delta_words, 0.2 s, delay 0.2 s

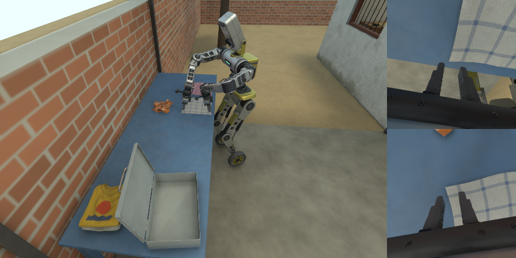R -98 956 1415, -23 97 5, 6 -4 100, 27. L 124 956 1382, 24 97 -1, 15 -3 99, 27. Base. Camera 1013, -1 65 76, 100 1 0

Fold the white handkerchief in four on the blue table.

R left 3 down 4 near 7 tipnear 1 cw 3 L right 1 down 3 ccw 2 tipright 1
